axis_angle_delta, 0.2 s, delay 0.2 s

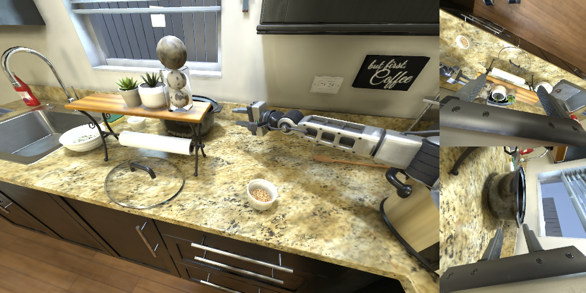R 653 -222 157, 83 49 -25, 15 24 96, 42. L 384 161 470, 25 -7 -97, 26 96 0, 107. Base. Head -14 37. Camera 125 -21 437, 77 -19 -60, -24 -97 0

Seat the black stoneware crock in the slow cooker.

right position: 3.6 0.4 -0.3; rotation: -0.08 -0.39 -0.92 7.0
left position: 0.0 0.0 0.0
head: -0.1 0.0
